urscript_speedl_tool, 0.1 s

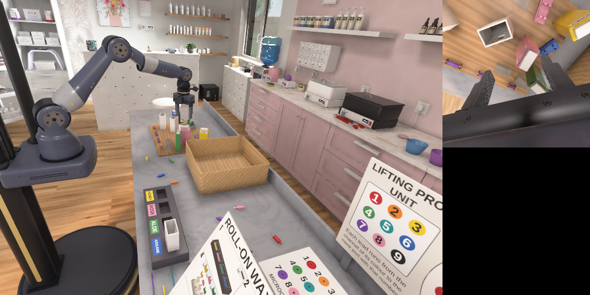R -178 466 1228, 0 100 0, 91 0 -42, 72. Base. Camera 645, 3 47 88, 100 -7 0

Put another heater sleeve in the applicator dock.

speedl(in_tool([0.125, -0.070, 0.084, -0.04, 0.00, -0.07]), a=5)
rq_move(88)
set_base([0.000, 0.000, 0.00])
